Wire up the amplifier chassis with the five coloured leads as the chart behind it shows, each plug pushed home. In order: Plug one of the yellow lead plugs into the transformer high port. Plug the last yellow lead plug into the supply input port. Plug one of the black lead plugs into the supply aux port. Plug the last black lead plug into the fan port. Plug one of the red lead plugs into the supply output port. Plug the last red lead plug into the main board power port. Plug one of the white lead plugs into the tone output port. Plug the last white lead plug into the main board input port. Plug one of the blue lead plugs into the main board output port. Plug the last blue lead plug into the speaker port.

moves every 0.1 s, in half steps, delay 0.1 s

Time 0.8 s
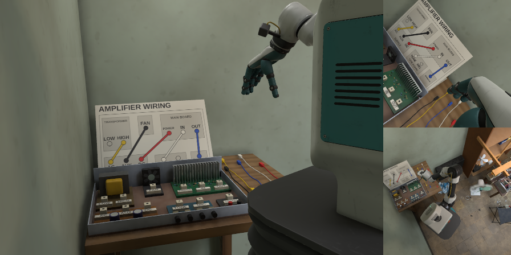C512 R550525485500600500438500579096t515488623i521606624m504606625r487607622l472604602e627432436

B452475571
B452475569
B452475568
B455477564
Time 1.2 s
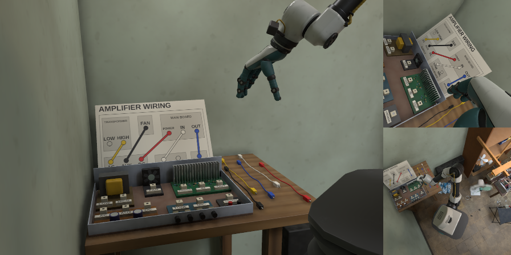C512 R546525470500600500424500565096t515488623i521606624m504606625r487607622l472604602e631432437

B460480558
B465482550
B472486540
B480490529
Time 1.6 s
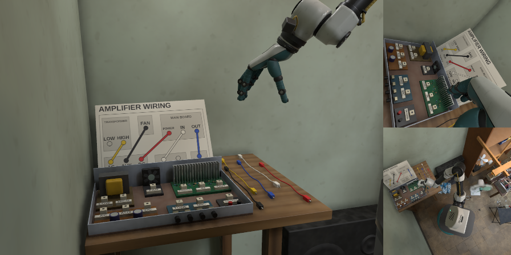C512 R546524456500600500414500552096t515488623i521606624m504606625r487607622l472604602e634432438

B488495517
hold
hold
hold
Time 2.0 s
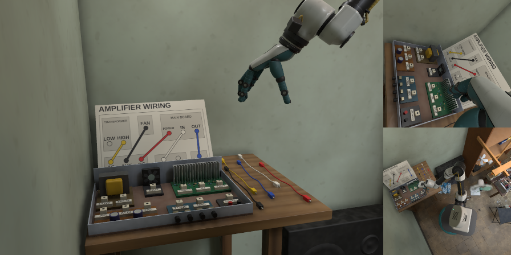C512 R546525453500600500412500548096t515488623i521606624m504606625r487607622l472604602e635431438

hold
hold
hold
hold
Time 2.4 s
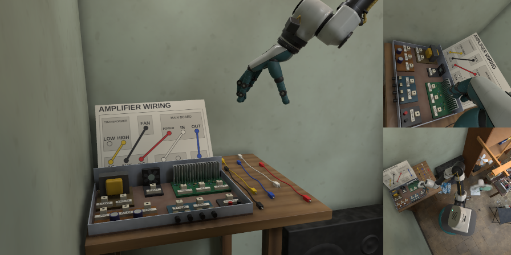C512 R546525453500600500412500548096t515488623i521606624m504606625r487607622l472604602e635432439

hold
hold
Ri499500500m500496500
Ri497500500m500476497r500484501l500495502
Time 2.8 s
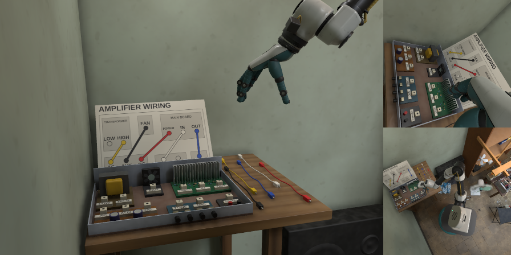C512 R546525453500600500412500548096t515488623i521606624m504606625r487607622l472604602e635432439

Ri496500500m501449480r500456492l502471507
Ri495500500m502445456r502437465l506442491
Rm502465456r503451448l507441464
Rm501487472r502477457l505466455
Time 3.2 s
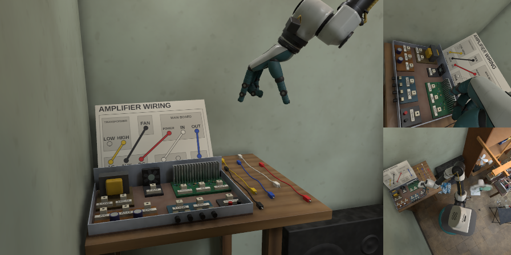C512 R546525453500600500412500548074t515488623i516605624m505549595r488550602l475559604e635432439

Rl501492467
Rm500498495l500501486
Rr500500498
Rm500500497r500501496l501500497
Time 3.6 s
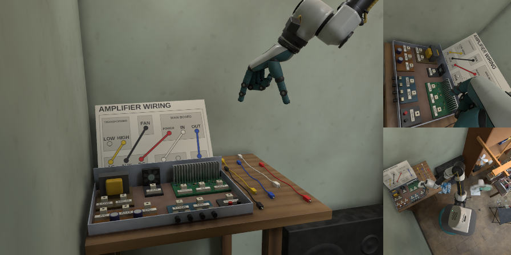C512 R546525453500600500412500548072t515488623i515605624m506543576r490539570l478539562e635432439

hold
Rr500500498l500500499
Rr500500499
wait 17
R495496504502498499500
R487494514504494501500
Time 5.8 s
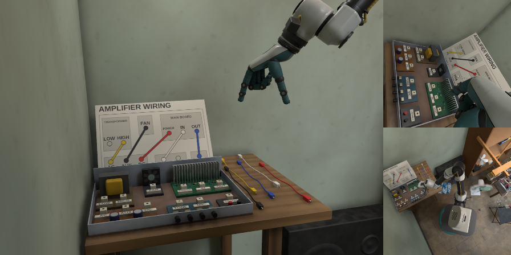C512 R546525453500600500412500548072t515488623i515605624m506544574r490540566l478539560e635432439

R479492529507490502500
R471490544510484506500
R463488560514480506500
R459486576518476505500
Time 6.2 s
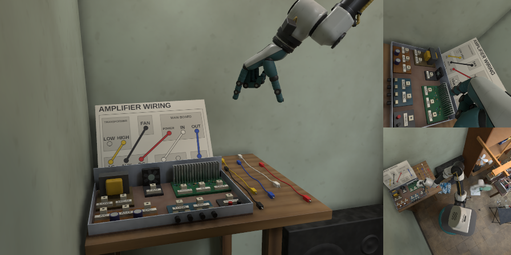C512 R542524459498600504409497542072t515488623i515605624m506544574r490540566l478539560e634433441

R460484592524472506500
R461486605529470506500
R469488617535470505500
R476488627538470502500
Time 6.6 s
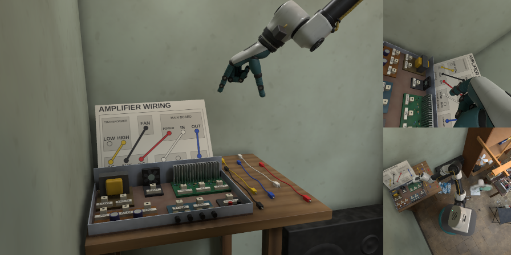C512 R534522477493598518404489524072t515488623i515605624m506544574r490540566l478539560e631439447

R485490631542472501500
R496490632544474500500
R507494629545474496500
R516494622542476494500
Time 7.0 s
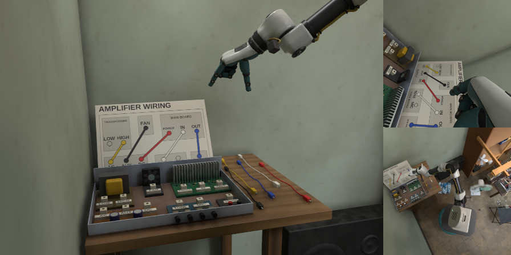C512 R530520504487590541401485501072t515488623i515605624m506544574r490540566l478539560e628447454

R521494612542478492500
R524494601540482493500
R526492586535486492500
R525494568529488492500
